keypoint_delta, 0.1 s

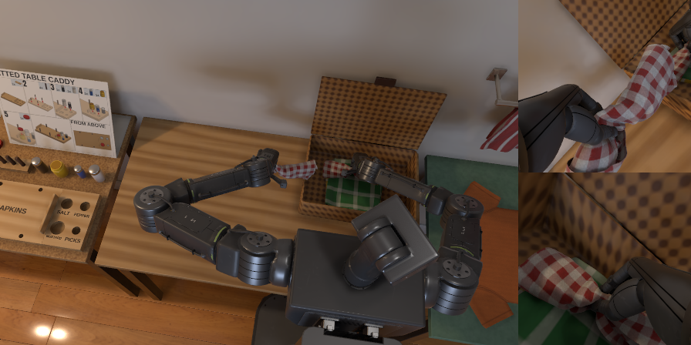R 347 1378 715, -9 100 1, 12 0 99, 0, tips 14 30 105, 18 42 106, 3 41 106, -11 39 102, -24 40 92. L 48 1229 644, 4 99 10, -31 10 -94, 0, tips 15 -32 105, 19 -44 106, 4 -40 106, -10 -35 101, -23 -40 92. Base. Camera 1420, 1 89 45, 100 -1 0

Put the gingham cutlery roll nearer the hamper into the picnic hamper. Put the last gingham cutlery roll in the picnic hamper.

R500500500t500504496i500507499m500512500r499517501l498515501 L500500500t503464479i497523489m501511493r501502499l500500500 B500500500
